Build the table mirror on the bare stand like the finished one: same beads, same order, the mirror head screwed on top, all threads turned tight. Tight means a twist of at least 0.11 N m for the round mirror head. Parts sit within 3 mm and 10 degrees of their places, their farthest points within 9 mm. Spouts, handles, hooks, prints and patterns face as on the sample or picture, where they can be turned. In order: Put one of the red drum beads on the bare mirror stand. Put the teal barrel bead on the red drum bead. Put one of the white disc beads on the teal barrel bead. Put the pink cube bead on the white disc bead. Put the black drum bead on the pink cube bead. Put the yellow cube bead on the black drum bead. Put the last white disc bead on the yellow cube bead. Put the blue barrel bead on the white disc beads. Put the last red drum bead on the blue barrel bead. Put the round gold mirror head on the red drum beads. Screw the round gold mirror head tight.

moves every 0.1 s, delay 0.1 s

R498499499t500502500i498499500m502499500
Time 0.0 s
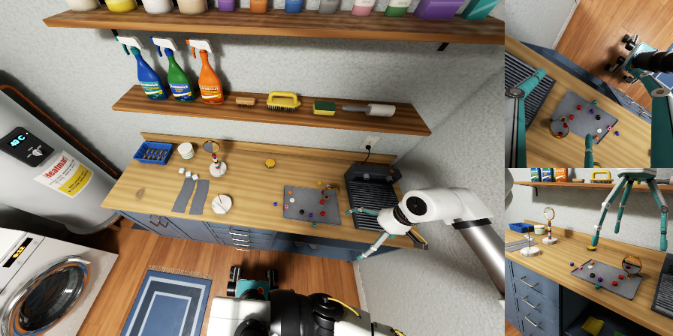C555 R610674291500600500400500506175t500404700i583548700m417548700e632615205

Rt500505500i495497501m505497501
Rt500522506i480488506m520488506
Rt500523505i480488505m520488505
Rt500523504i480488504m520488504
Rt500523503i480489503m520489503
Rt500522501i480489501m520489501
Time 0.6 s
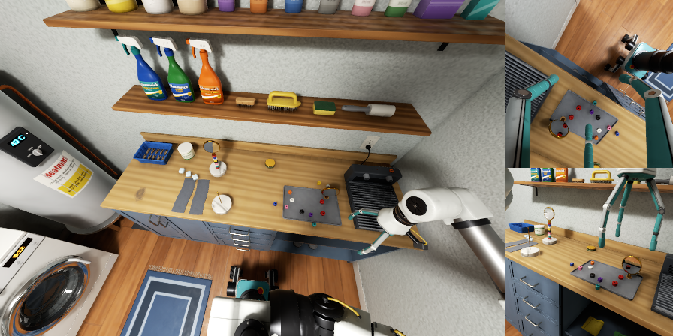C555 R610674291500600500400500506128t500430705i561535705m439535705e632615205

Rt500517500i484491500m516491500
Rt500510499i490494499m510494499
R499498499t500509498i492495498m508495498
Rt500508498i493496498m507496498
Rt500507497i494497497m506497497
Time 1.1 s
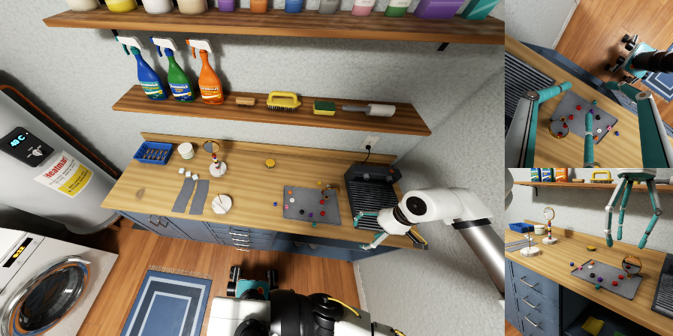C555 R610674291500600500400500506074t500456705i538522705m462522705e632615205

Rt500507497i494497497m506497497
Rt500507497i494497497m506497497
Rt500507497i494496497m506496497
hold
hold
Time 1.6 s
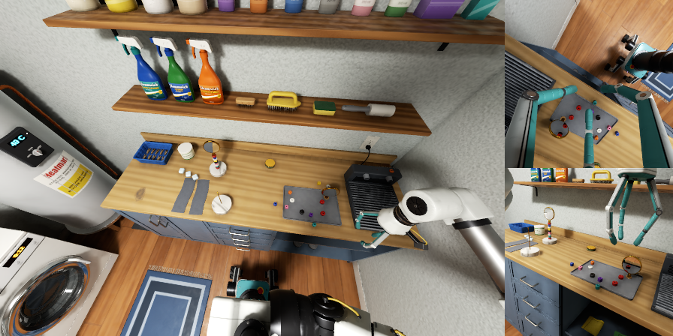C555 R610674291500600500400500506050t500469700i527516701m473516701e632615205

R498498499
R497498499
hold
R498498499
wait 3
R501501500
R504506501501500502500
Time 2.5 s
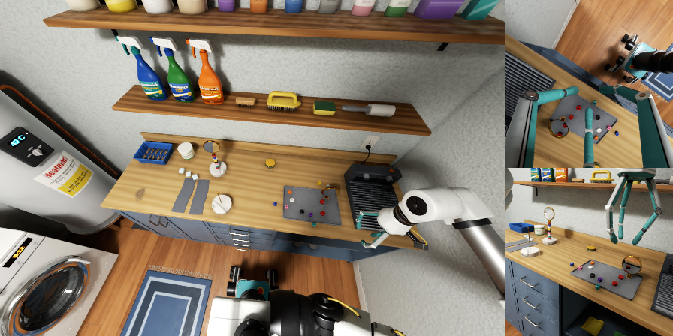C555 R610674291500600500400500506045t500471699i525514700m475514700e632614205

R509513503502499503500e511523498
R513520506503499505500e515532499
R516528509503498505500e518540502
R515535513503496506500e520546506
R513543518503494506500e520550512
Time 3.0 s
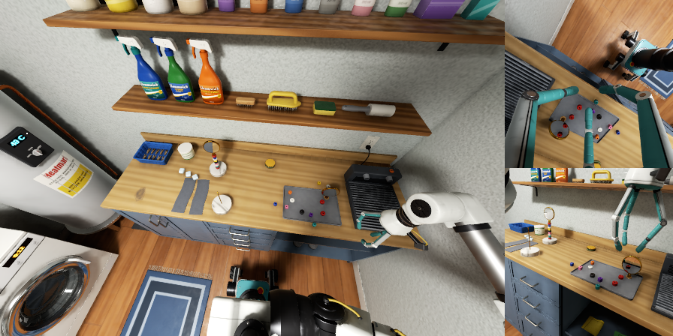C555 R614680293495600502400494505045t500471699i525514700m475514700e636623205

R509548523503492507500e519552517
R504553528502490506500e518554525
R497555533502488505500e515552533
R490555538501485502500e513549540
R484553541501483500500e510543546
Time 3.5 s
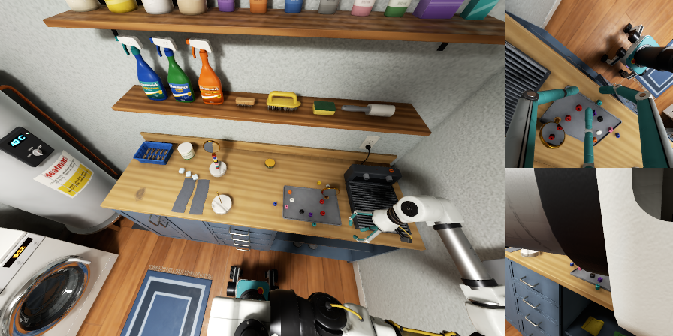C555 R617704305483598504402484491045t500471699i525514700m475514700e645650218

R479549543501482498500e505537551
R476544544501481496500
R475539542501481495500e498524554
R476532540501481493500e495512552
R478524536501482492500e494502545
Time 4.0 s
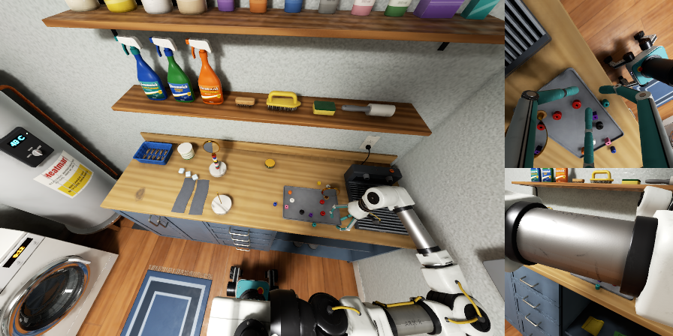C555 R609723321485599500407486467045t500471699i525514700m475514700e646663236

R481518531501484491500e493496541
R485514526501486491500e493496534
R489509521501489492500e494496526
R492505514501492495500e495498518
R495502508501495497500
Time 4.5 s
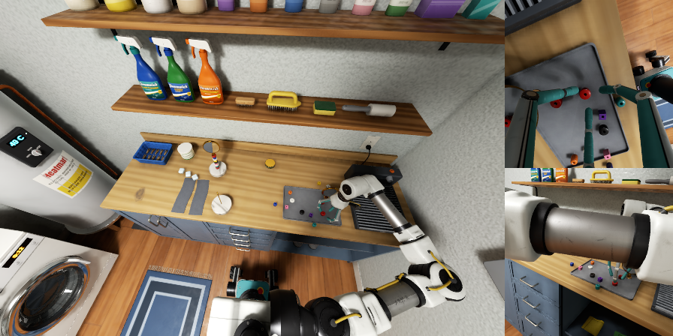C555 R603731334497600499416497446045t500471699i525514700m475514700e643662254

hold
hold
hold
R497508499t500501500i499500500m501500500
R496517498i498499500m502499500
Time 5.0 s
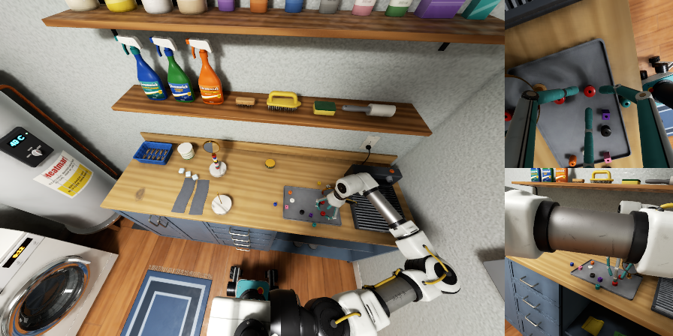C555 R602732337500600500419500442045t500471699i525514700m475514700e642662257

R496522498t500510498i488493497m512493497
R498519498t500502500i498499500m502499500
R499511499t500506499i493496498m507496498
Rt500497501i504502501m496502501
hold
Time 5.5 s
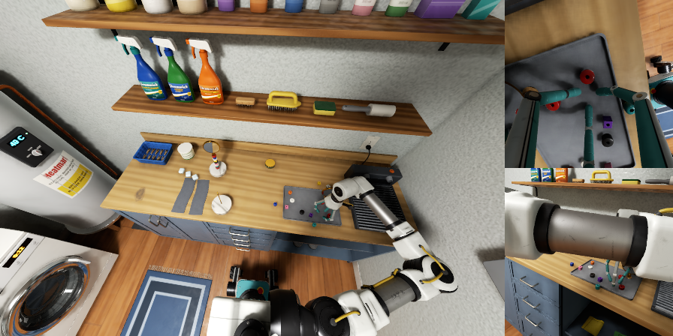C555 R601740336500600500419500442030t500478699i518510698m482510698e642664257

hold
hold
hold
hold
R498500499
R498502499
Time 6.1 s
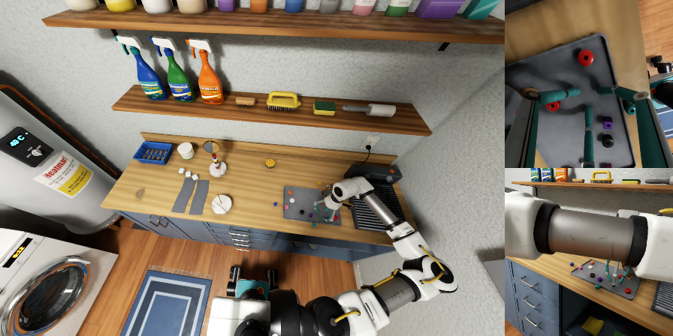C555 R601740336500600500418500442037t500475699i521512699m479512699e642664257

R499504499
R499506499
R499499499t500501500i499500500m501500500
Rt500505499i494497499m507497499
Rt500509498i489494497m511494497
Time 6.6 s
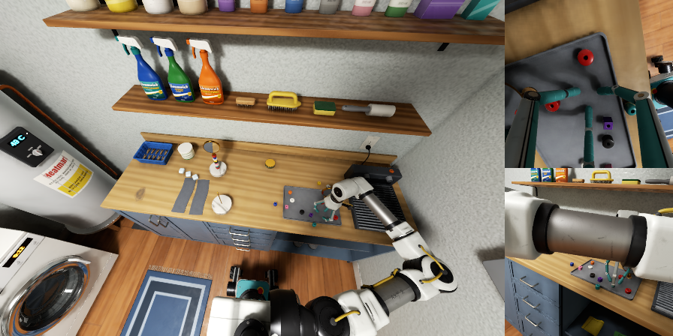C555 R602741337500600500418500442037t500475699i521512699m479512699e642664258

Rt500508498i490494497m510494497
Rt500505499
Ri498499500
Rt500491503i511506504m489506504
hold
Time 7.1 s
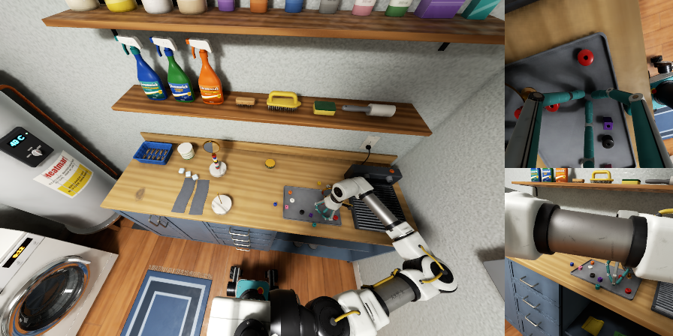C555 R601741336500600500418500442018t500482698i512507697m488507697e642664257

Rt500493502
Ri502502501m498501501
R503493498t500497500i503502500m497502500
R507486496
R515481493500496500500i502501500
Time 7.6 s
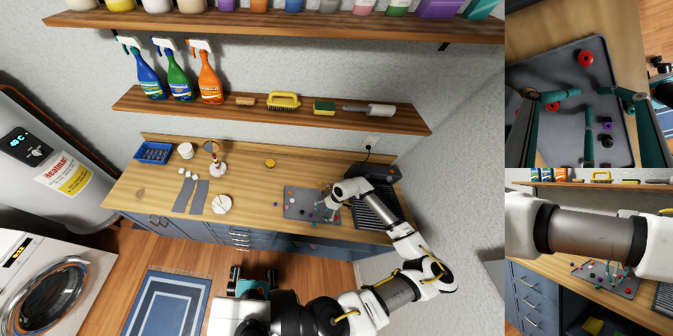C555 R603739336500600500418500442039t500474700i522513700m478513700e642664256

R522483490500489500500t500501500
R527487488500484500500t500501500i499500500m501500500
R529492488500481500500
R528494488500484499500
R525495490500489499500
